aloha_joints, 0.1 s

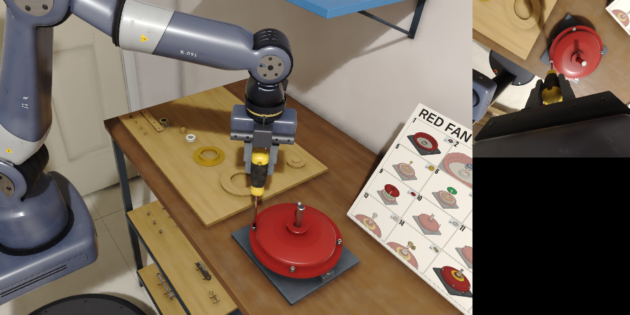R joints 35 29 72 0 79 -86, 447 -274 216, 0 1 -100, 77 -64 0, 31. Torso joints 498. Base. Camera 52 -738 715, 46 63 -62, 82 -57 3
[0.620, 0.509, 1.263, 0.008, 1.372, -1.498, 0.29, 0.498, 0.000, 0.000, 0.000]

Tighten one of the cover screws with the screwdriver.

[0.621, 0.515, 1.263, 0.005, 1.364, -0.965, 0.20, 0.498, 0.000, 0.000, 0.000]
